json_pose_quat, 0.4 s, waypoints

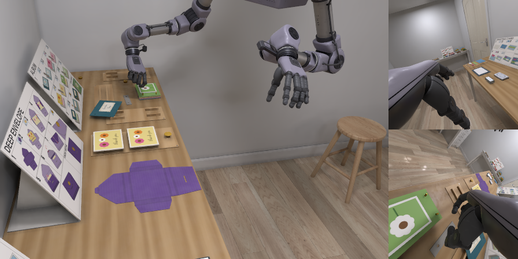R 403 -388 71, 21 -10 -97, 0 99 -10, 17, tips 16 24 109, 23 69 110, 5 43 74, -11 40 66, -27 38 59. L 330 402 301, 45 18 -87, -30 -89 -34, 96, tips 15 12 123, 26 -105 124, 5 -106 125, -16 -106 122, -40 -102 103. Base. Camera 1092 1036 752, -51 -70 -50, -82 57 3
{"right": {"position": [0.403, -0.388, 0.071], "rotation": [0.106, -0.006, 0.993, -0.051], "gripper": 0.017, "thumb": [0.016, 0.024, 0.109], "index": [0.023, 0.069, 0.110], "middle": [0.005, 0.043, 0.074], "ring": [-0.011, 0.040, 0.066], "little": [-0.027, 0.038, 0.059]}, "left": {"position": [0.330, 0.402, 0.301], "rotation": [0.135, -0.949, 0.189, -0.211], "gripper": 0.096, "thumb": [0.015, 0.012, 0.123], "index": [0.026, -0.105, 0.124], "middle": [0.005, -0.106, 0.125], "ring": [-0.016, -0.106, 0.122], "little": [-0.040, -0.102, 0.103]}, "base": [0.000, 0.000, 0.000]}

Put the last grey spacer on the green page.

{"right": {"position": [0.403, -0.389, 0.071], "rotation": [0.107, -0.006, 0.993, -0.050], "thumb": [0.016, 0.023, 0.108], "index": [0.023, 0.069, 0.109]}, "left": {"position": [0.329, 0.401, 0.300], "rotation": [0.136, -0.950, 0.188, -0.211]}, "base": [-0.051, -0.099, 0.227]}
